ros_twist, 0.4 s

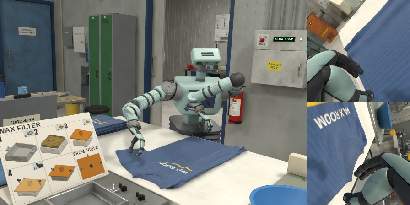R 672 -494 878, 26 -34 -90, 82 58 2, 37, tips 13 16 104, 18 64 105, 3 67 105. L 323 -37 882, 0 0 -100, -77 -64 0, 36, tips 13 -17 104, 18 -64 105, 4 -67 105. Base. Camera 2020 -615 1386, -97 15 -19, 15 99 3

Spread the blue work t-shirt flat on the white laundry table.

right_twist: {linear: {x: 0.009, y: -0.008, z: -0.068}, angular: {x: 0.01, y: -0.03, z: 0.01}}
right_gripper: {position: 0.041}
right_thumb: {thumb_x: -0.001, thumb_y: -0.011, thumb_z: 0.000}
right_index: {index_x: 0.000, index_y: 0.005, index_z: 0.000}
right_middle: {middle_x: 0.000, middle_y: -0.005, middle_z: -0.001}
left_twist: {linear: {x: -0.030, y: -0.017, z: -0.069}, angular: {x: -0.01, y: 0.00, z: -0.01}}
left_gripper: {position: 0.040}
left_thumb: {thumb_x: 0.000, thumb_y: 0.012, thumb_z: 0.001}
left_index: {index_x: 0.000, index_y: -0.007, index_z: 0.001}
left_middle: {middle_x: 0.000, middle_y: 0.005, middle_z: 0.001}
cmd_vel: {linear: {x: 0.000, y: 0.000}, angular: {z: 0.000}}
